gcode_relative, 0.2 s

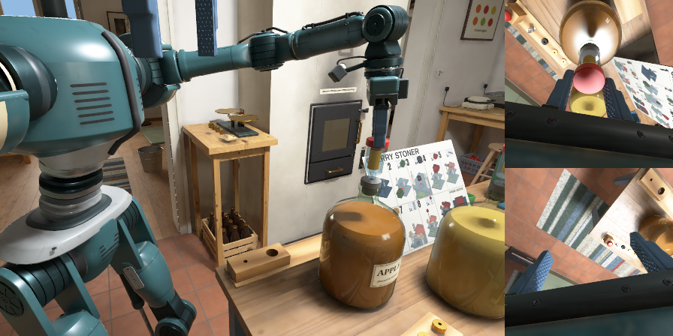R 366 -199 550, 0 0 -100, 0 100 0, 110. L 614 148 383, 10 0 -99, 6 100 0, 43. Base. Camera 501 -472 543, -22 90 -37, 97 24 1

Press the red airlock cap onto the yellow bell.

T2 G91 G1 X-0.1 Y0.5 Z-4.2 A0.0 B0.0 C0.0 S33.5
